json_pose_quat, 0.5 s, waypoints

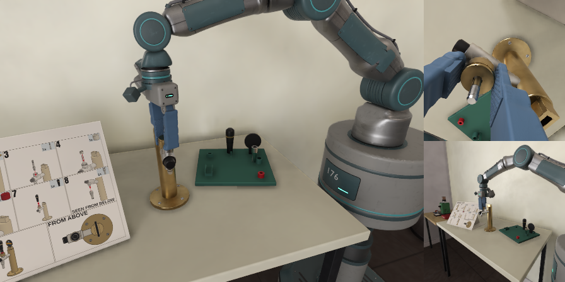R 734 -57 228, 1 1 -100, 24 -97 -1, 36. Base. Camera 823 519 497, -32 -84 -43, -93 36 -2
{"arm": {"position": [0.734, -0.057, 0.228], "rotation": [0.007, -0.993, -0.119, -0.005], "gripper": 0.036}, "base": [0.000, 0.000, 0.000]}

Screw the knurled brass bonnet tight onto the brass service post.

{"arm": {"position": [0.732, -0.058, 0.229], "rotation": [0.007, -0.992, -0.124, -0.005], "gripper": 0.051}}
